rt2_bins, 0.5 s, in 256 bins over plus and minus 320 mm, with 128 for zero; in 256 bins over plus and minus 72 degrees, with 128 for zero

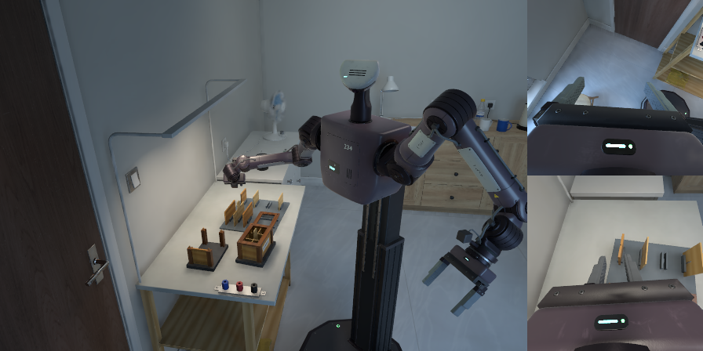R 161 -756 171, -45 -60 -67, -80 59 1, 32. L 269 510 377, 65 -21 -73, -38 -92 -8, 110. Base. Camera 1019 910 1055, -48 -78 -41, -84 54 -4

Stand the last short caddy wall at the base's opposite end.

0 102 107 111 128 128 105 180 128 128 128 128 128 128 0 128 128 128
